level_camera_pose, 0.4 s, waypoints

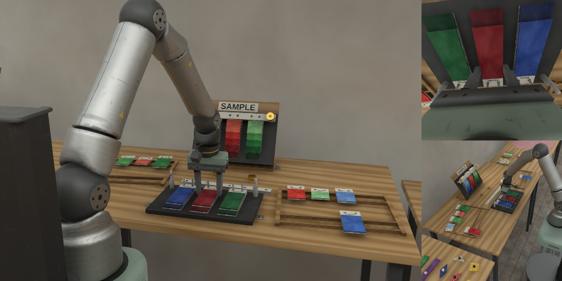R -10 498 1172, 2 100 8, -96 0 27, 51. Base. Camera 533, 0 28 96, 100 1 0
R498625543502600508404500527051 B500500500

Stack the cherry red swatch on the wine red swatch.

R498625543502600508404500527061
